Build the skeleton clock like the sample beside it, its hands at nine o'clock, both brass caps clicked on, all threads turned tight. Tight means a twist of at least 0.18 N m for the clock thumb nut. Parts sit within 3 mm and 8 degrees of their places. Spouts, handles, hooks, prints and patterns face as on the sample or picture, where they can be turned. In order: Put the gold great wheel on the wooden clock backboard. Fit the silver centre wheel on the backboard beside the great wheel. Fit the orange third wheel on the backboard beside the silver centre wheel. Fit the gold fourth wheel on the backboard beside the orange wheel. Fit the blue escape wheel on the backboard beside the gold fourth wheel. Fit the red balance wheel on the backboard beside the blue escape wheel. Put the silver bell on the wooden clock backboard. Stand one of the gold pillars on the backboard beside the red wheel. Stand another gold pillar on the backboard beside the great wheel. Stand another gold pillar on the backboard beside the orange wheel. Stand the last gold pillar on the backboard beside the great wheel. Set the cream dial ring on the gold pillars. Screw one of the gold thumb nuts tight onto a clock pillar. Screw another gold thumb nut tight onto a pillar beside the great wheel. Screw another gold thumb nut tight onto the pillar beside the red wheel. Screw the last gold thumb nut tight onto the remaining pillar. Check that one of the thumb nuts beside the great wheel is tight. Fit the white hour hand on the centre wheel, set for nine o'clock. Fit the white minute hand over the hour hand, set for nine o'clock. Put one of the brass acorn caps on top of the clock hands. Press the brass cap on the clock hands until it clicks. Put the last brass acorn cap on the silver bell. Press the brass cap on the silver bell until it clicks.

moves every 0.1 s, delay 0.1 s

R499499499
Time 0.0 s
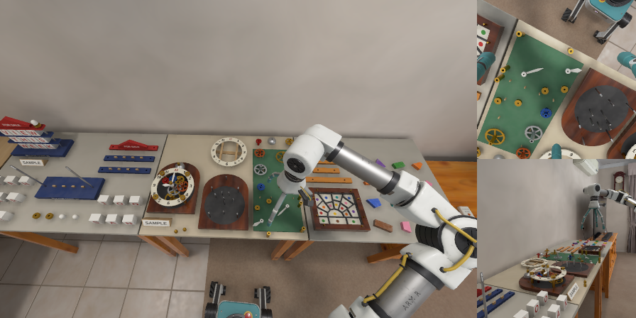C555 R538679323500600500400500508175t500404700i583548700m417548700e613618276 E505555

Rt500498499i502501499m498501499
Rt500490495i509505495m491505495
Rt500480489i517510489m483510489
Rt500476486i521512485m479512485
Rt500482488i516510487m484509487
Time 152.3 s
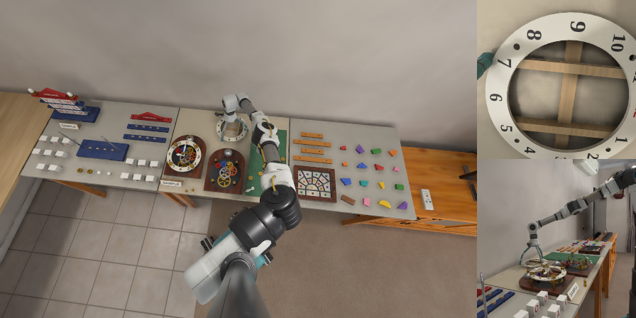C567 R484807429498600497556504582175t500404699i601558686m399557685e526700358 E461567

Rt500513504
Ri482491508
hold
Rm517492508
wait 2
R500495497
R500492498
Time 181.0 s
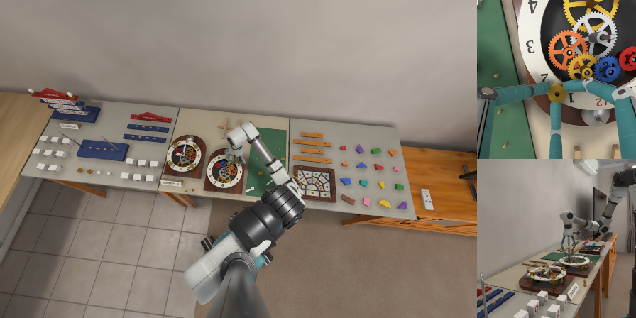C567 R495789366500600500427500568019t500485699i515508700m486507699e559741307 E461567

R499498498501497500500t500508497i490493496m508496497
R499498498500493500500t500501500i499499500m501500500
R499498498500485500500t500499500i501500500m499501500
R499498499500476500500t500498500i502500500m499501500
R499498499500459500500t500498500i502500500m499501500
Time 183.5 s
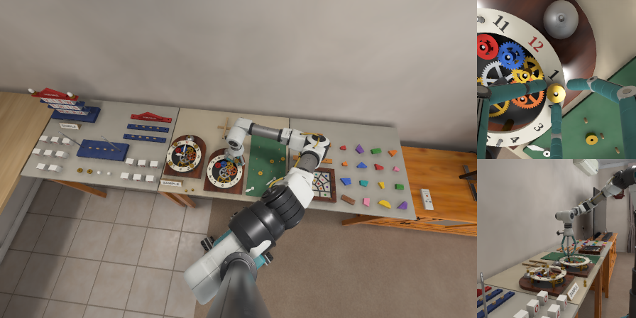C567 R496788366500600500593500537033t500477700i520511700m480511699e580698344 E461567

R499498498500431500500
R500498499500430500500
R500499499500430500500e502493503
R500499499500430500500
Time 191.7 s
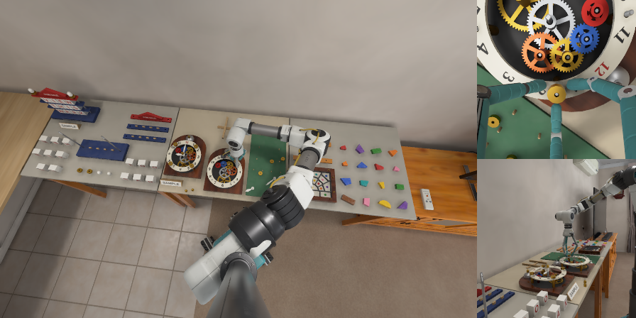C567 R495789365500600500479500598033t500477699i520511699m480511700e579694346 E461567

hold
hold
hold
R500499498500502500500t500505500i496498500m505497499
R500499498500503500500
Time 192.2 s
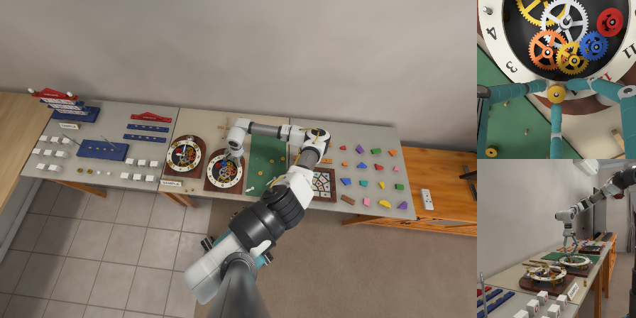C567 R495789365500600500472500596033t500477699i520511699m480511700e579694347 E461567

R500499498500504500500t500505500m505497499
R500498499500506500500t500505500i496498500m504498500
R500498499500510500500t500505500i496498500m500501500
R500498499501516500500t500499500i500501500m499500500
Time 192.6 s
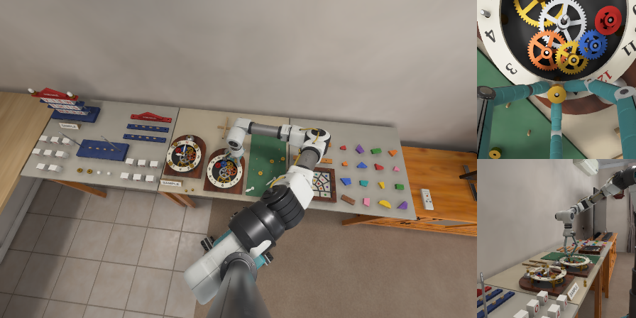C567 R495789365500600500477500597023t500483700i516509699m485509699e579694346 E461567

R500499499501534500500t500505498i494497498m507495498
R500499499501551500500t500510496i488494495m512492495
R500499498500564500500t500507497i492496497m508495497
R499499498500568500500t500508497i491496497m508494497
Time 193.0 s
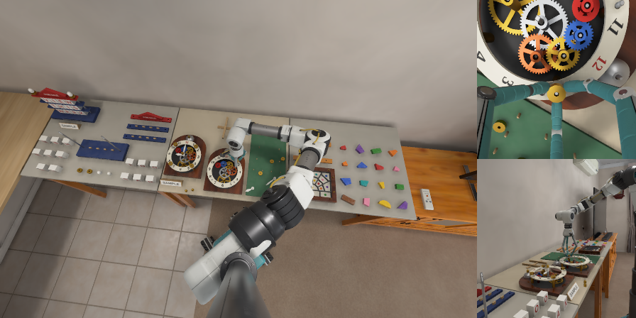C567 R495789365500600500524500597020t500484699i515508699m487509699e579695345 E461567

R499499499500569500500t500509498i489494497m509492497
R500499499501569500500t500510497i488493496m510491496
R500499499501569500500
R500499498501569500500m511491496e503511491
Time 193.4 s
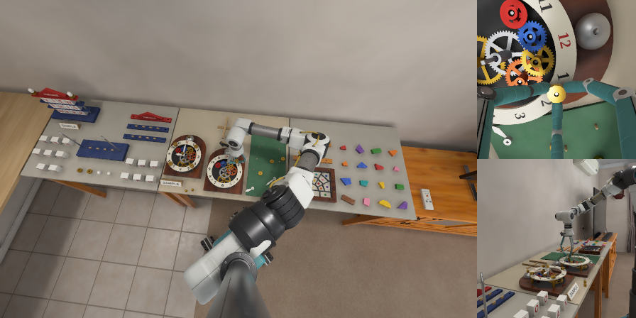C567 R495789365500600500589500546020t500484699i515508699m486509699e579698344 E461567

R500499498500569500500t500511497
R500498499500569500500m511490495
R500498499500569500500i487493495m511490495
R500499499501569500500t500512496
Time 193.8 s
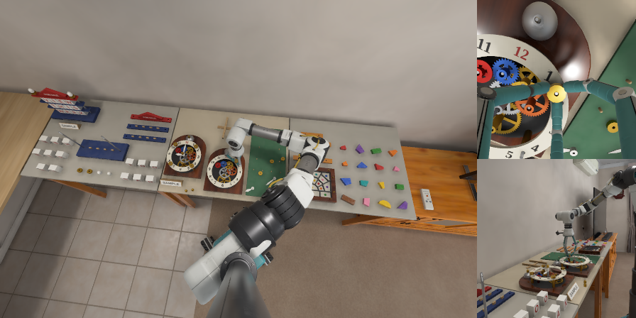C567 R495789365500600500593500463020t500484699i515508699m486509699e580703340 E461567

R500499499501569500500i487492495m512490495
R500499499501569500500e500516487
R500499498500569500500t500512496i487491495m513489494
R500498499500569500500t500513496
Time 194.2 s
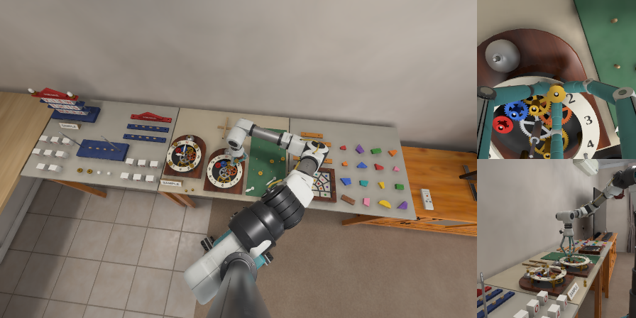C567 R495789365500600500532500405020t500484699i514508699m486509699e579708336 E461567

R500498499500569500500
R500498499500569499500i486491494m514488494
R500499498500569499500e494523482
R500499498500569500500t500514495i485490494
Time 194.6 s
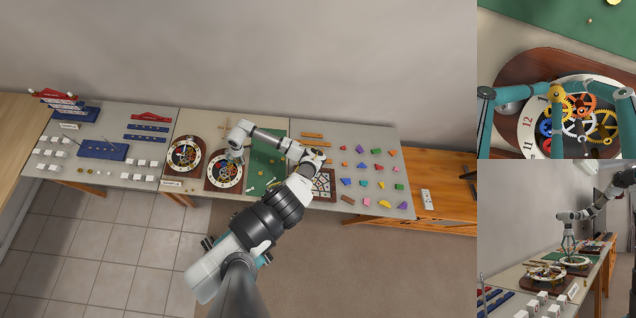C567 R495789365500600500450500414020t500484699i514508699m486508699e578716331 E461567

R500498498501569500500
R500498498501569500500
R499498498500569499500
R500498498500567500500e484528475
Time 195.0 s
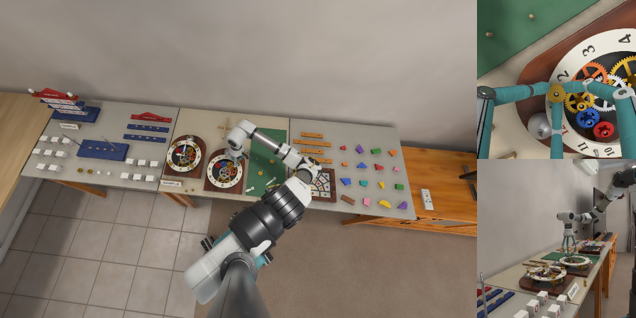C567 R495789365500600500402500482019t500484699i514508699m486508699e574725323 E461567

R500498498500558500500
R500498498501549500500e483523477
R499498499501542500500t500513496m514487493e469532466
R499498499500532500500e462535462
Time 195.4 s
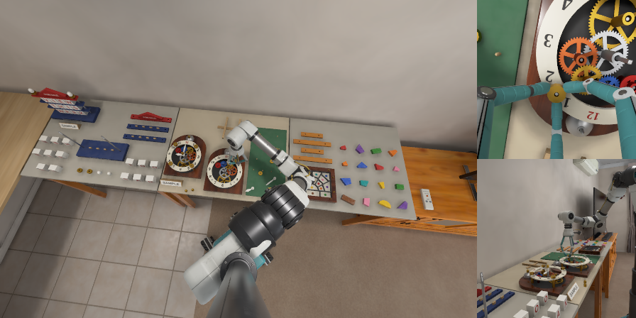C567 R495789365500600500413500550019t500484699i514508699m486509699e566735314 E461567

R500498498500519500500
hold
Ri487489494
hold
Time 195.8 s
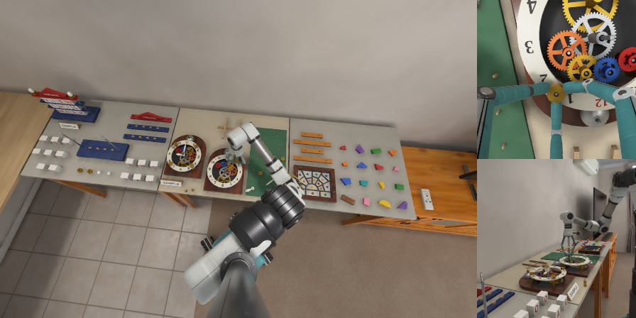C567 R495789366500600500427500569020t500484699i514508699m486508699e560741307 E461567

hold
R500498498500496499500t500507498i493494497m507493497
R500498498500492499500t500501500i499500500m500500501
R500498498500485500500t500499500i501500500m499500500
R500498499500476500500t500498500i501500500m499501500
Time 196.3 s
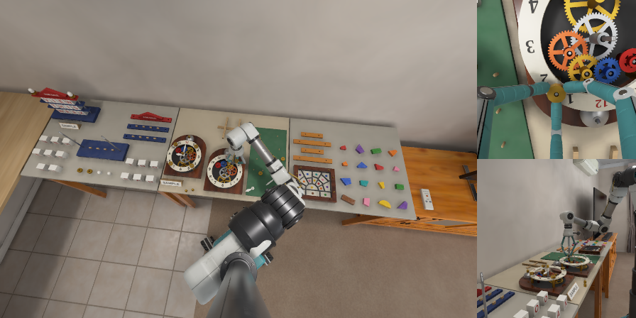C567 R496789366500600500424500565022t500483699i514510699m485509700e561740308 E461567

R500499499500459500500t500498500i502500500m499501499
R499499499500443500500t500497500i502501500m498501500
R499499499500434500500t500497500i503501500m498501500e537457542
R500498499500432500500i502501500e536451545
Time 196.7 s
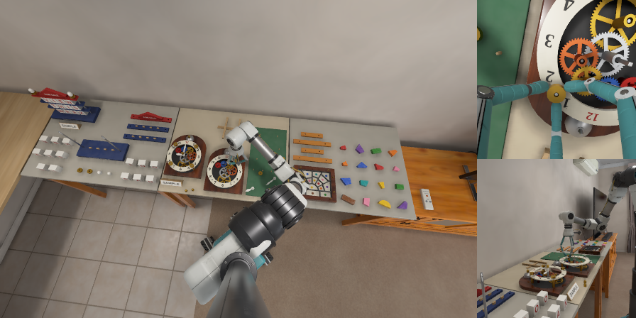C567 R495789366501600500404500526026t500481699i516510699m483510699e566735314 E461567

R501498499499432500500t500498500i502501500m498501500
R501499498499431500500
R500499498499430500500m499501500
R500498499499430500500
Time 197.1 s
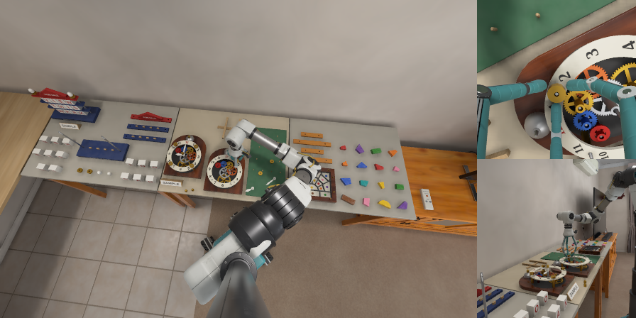C567 R495789366501600501423501436032t500478699i519511699m481511699e577718330 E461567

R500499499499429500500
R500499499499429501500
R500499498500429501500
R500498498500430500500t500499500e505482511
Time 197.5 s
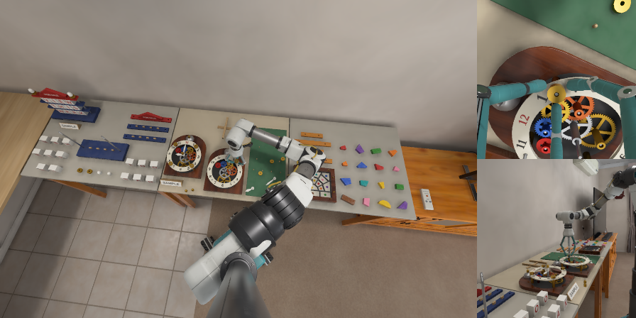C567 R495789365501600500490500400032t500478699i519511699m481511699e578711335 E461567

R500498498500429500500
R499498499500429500500
R500499499500429500500
R500499499500429500500
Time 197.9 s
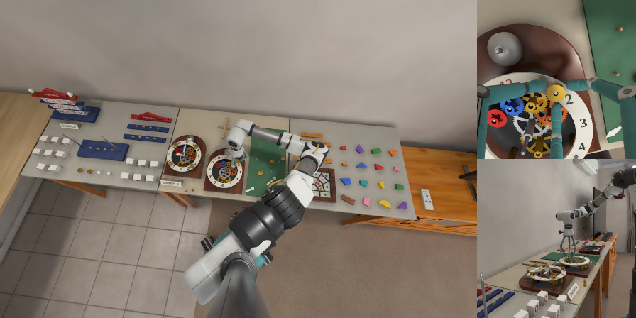C567 R495789366500600501578500437033t500477699i519511699m481511699e580703340 E461567

R500499499499429500500
R500498499499429500500
R499499498500429500500
R500498498500429500500
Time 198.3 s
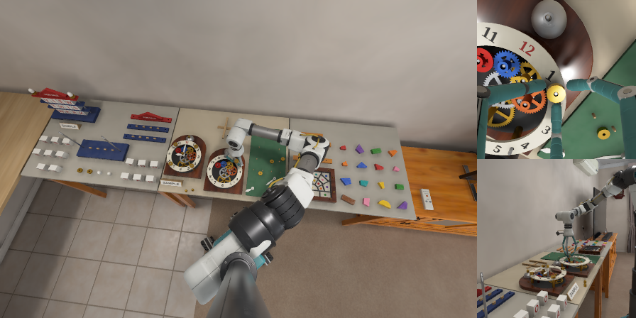C567 R495789365500600500600500510033t500477699i519511699m481511699e579700343 E461567

R499499498500429500500
R500499499500430500500
R500499499500430500500e501493503
R500498499500432500500
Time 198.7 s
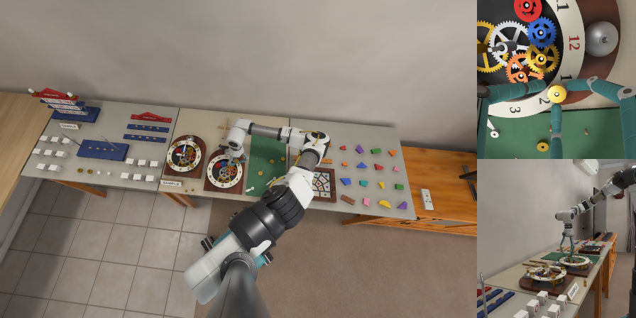C567 R495789365500600500556500583033t500477699i519511699m481511699e579696345 E461567

R500498498499451500500
R500499498500474500500
R499499499500492500500
hold
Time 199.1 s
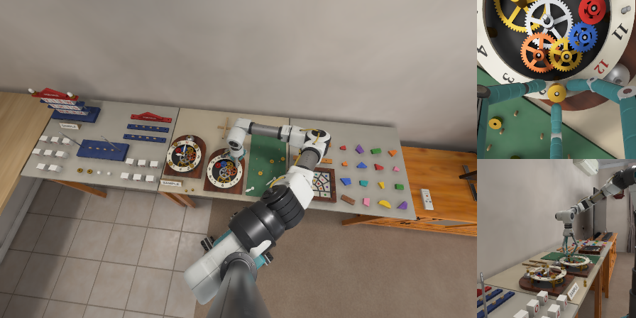C567 R495789365500600500494500600033t500477699i519511699m481511699e579694346 E461567

hold
R500499498500502500500t500502500i499499500m502499500
R500499498500503500500t500504500i496498500m504498500
R500498498500504500500t500504500
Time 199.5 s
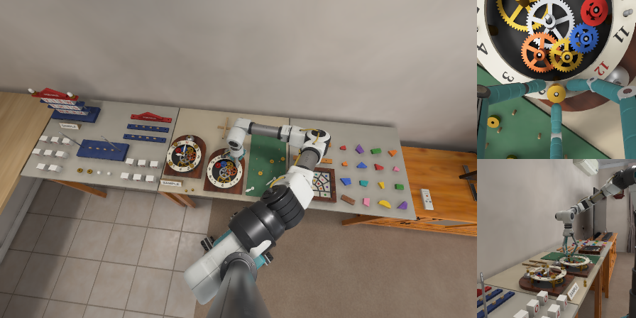C567 R495789365500600500495500600031t500478699i519511699m481511699e579694346 E461567

R500498499500506500500t500504500i496498500m504498500
R500498499500510500500t500504500i496498500m504498500
R500499499500516500500t500504500i496497500m504497500
R499499498500532500500t500500501i499499500m501499500
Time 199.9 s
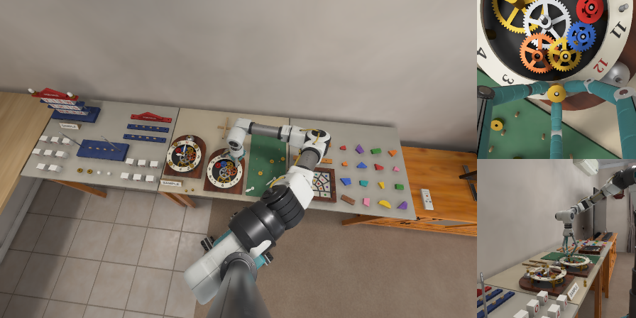C567 R495789365500600500504500600023t500483699i515509700m485509700e579695346 E461567

R499499498500549500500t500507497i491495496m509494496
R499499498500561500500t500514494i481491492m518488492
R499499499501565500500t500514495i482492493
R499498499501566500500t500512496m516489493
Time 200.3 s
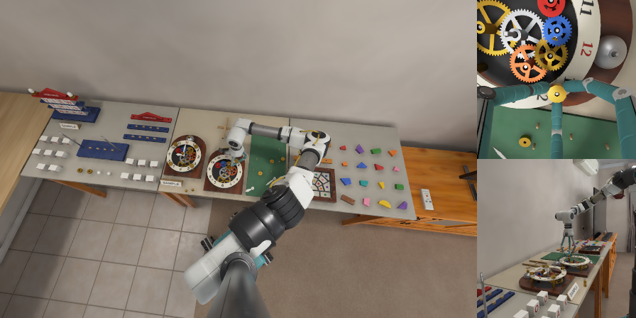C567 R495789365500600500560500580020t500484698i515508699m486508699e579697344 E461567

R500498499501566500500
R500498499500566500500
R500498499500566500500m517491494e502512491
R500498499500566500500
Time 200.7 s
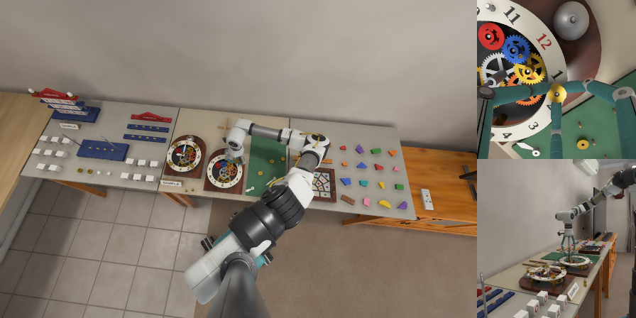C567 R495789365500600500599500511019t500484698i514508699m486508699e580700342 E461567

R500498499500566500500
R500498499500566500500
R500498499501565500500
R500498499501565499500
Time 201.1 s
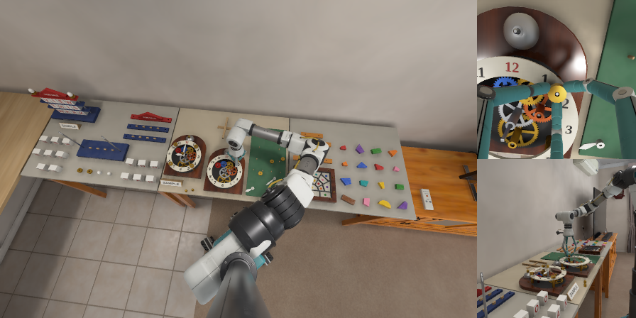C567 R495789365500600500582500443019t500484698i515508699m486508699e580704340 E461567

R500498498500566500500
R500498498500566500500e499517487
R500498498500562500500i482493493m516489493
R500498498500543500500
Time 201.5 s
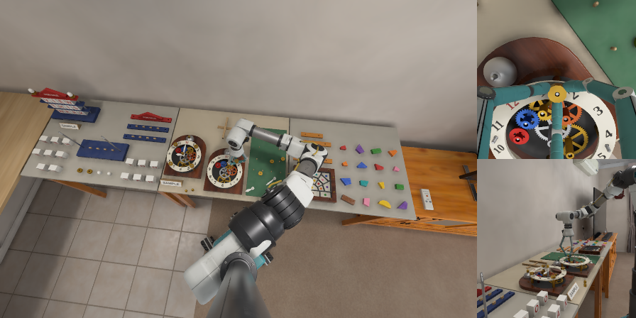C567 R495789365500600500504500400019t500484698i515507699m487509699e579711335 E461567

R500498498500522499500i480493493m517489493
Rt500514495i477492491m519487491
Rt500516494i475491490m521486490
Rt500517494i474490490m522485490
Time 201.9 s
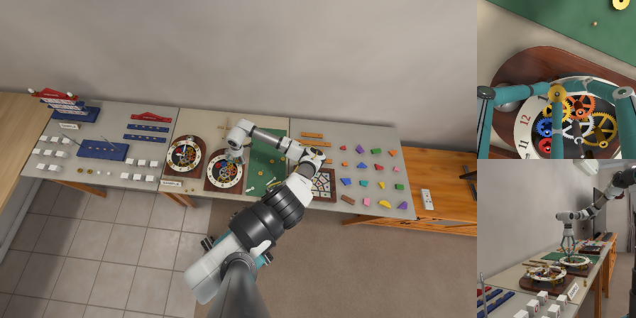C567 R495789365500600500476500403019t500484698i515507699m487508699e578712334 E461567

R500498498501502500500t500519493i471489488m525484488
R500498498501512500500t500521493i469488487m526483487
R501498498500524500500m527483487
R501498498500533500500
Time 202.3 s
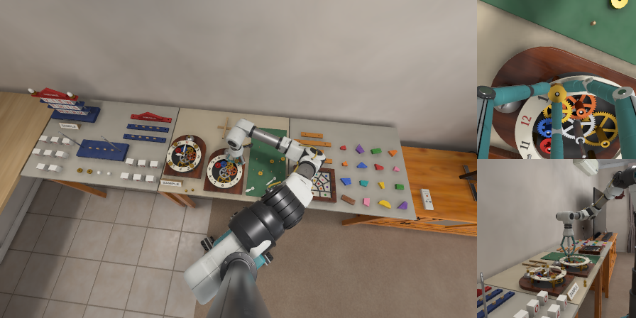C567 R495789365500600500472501404019t500485698i515508699m487508699e578713333 E461567

R501498497500534500500
R500498497500524500500
R500498497500512500500
Rt500521492i468490486m526480486
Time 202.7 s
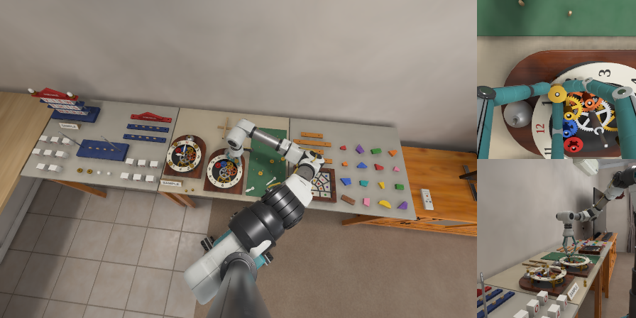C567 R495789365500600500437500422019t500485698i514506699m487510699e577716331 E461567

hold
Ri469492487
R499498498500502500500
R499498498500508500500
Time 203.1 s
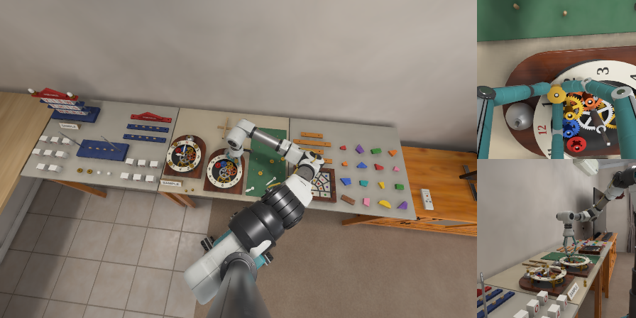C567 R495789365500600500436500423018t500485698i514506699m487510699e577716330 E461567

R499498498500515500500i469493487m526478486
R499498498501520500500
R499498498501521500500t500520493i468495487m525477486
R499498498500515500500
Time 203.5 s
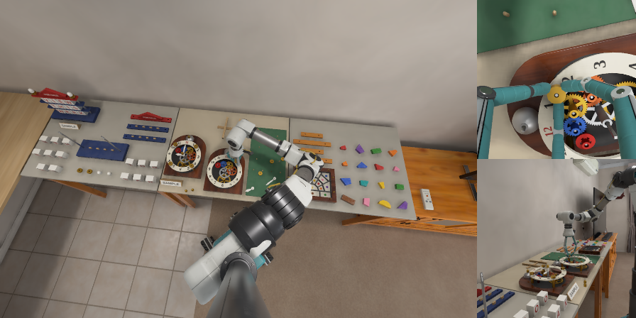C567 R495789365500600500421500438018t500485698i514504698m488511699e577718329 E461567

Ri467497487m524474486
Ri467498488
hold
Ri467500488m523473486
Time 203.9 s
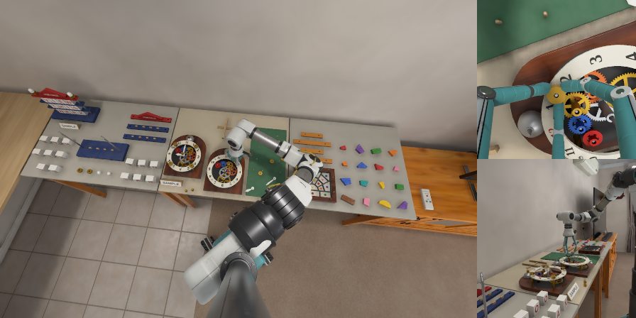C567 R495789365500600500418500443018t500485698i513504698m487511699e576719328 E461567

R499498499501502500500
R499498499501510500500m523472486
R499498499500518500500
R498498499500516500500i467501487m524472485
